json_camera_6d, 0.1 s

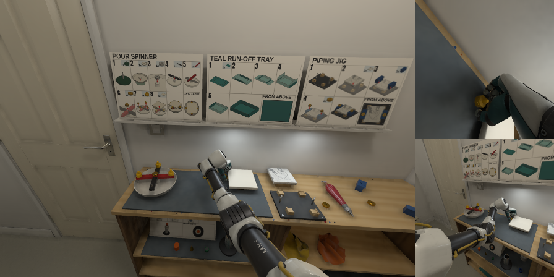R 103 222 896, 33 86 40, 5 -44 90, 25, tips 15 19 124, 15 75 126, 6 43 74, -10 40 66, -22 39 60. Base. Head -38 24. Camera 618, 2 -90 -44
{"arm": {"position": [0.103, 0.222, 0.896], "rotation": [-0.944, 0.272, 0.188, 0.053, -0.437, 0.898], "gripper": 0.025, "thumb": [0.015, 0.019, 0.124], "index": [0.015, 0.075, 0.126], "middle": [0.006, 0.043, 0.074], "ring": [-0.010, 0.040, 0.066], "little": [-0.022, 0.039, 0.060]}, "base": [0.000, 0.000, 0.000], "head": [-0.655, 0.419]}

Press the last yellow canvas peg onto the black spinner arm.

{"arm": {"position": [0.103, 0.224, 0.896], "rotation": [-0.944, 0.272, 0.187, 0.052, -0.437, 0.898], "gripper": 0.025, "thumb": [0.014, 0.019, 0.124], "index": [0.015, 0.075, 0.126], "middle": [0.006, 0.043, 0.074], "ring": [-0.010, 0.040, 0.066], "little": [-0.021, 0.039, 0.060]}, "base": [0.000, 0.000, 0.000], "head": [-0.655, 0.420]}
